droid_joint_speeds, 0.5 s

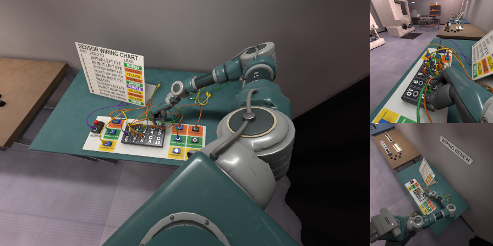R joints 57 67 -96 101 135 -30 -37, 398 -144 87, -38 48 -79, 77 63 1, 3, tips 13 34 124, 16 58 125, 7 45 63, -10 43 56, -22 42 51. Torso joints 854. Base. Head -44 64. Camera 97 -48 694, 31 -30 -90, -70 -72 0

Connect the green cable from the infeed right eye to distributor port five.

[-0.04, -0.02, 0.02, -0.04, 0.02, 0.00, -0.04, 1.00, 0.000, 0.000, 0.000, 0.000, 0.000, 0.000, 0.000, 0.000, 0.000, 0.000, 0.000, 0.000, 0.000, 0.000, 0.000, 0.000, 0.000, 0.000, 0.000, 0.00, 0.00]
